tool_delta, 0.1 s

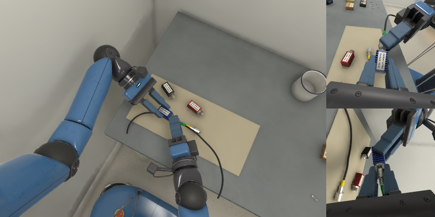R 38 760 205, -16 27 95, -25 -94 22, 17. L 0 768 245, 71 43 -56, -62 0 -78, 24. Base. Camera 871, 0 95 31, 100 0 0

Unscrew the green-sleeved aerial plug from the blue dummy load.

R500499500500500500515 L501500499500500500476 B500500500
